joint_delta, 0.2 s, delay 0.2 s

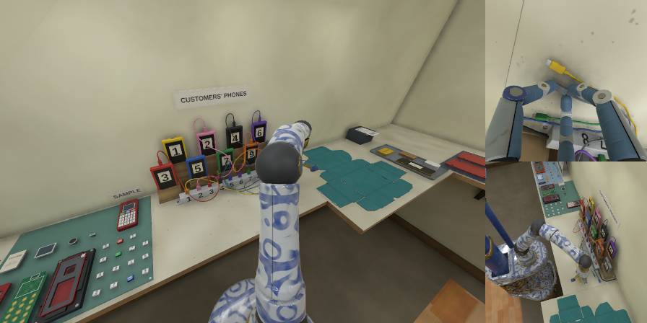R joints 17 28 -36 82 19 78 -142, 429 -317 17, 1 5 -100, 4 100 5, 17, tips 0 -25 146, 10 6 147, -12 7 146. Torso joints 294. Base. Head -26 35. Camera 19 112 516, 74 -36 -57, -44 -90 0

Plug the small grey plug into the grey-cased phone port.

R502502501499502501498483t500506498i494496496m508495496 B500500500
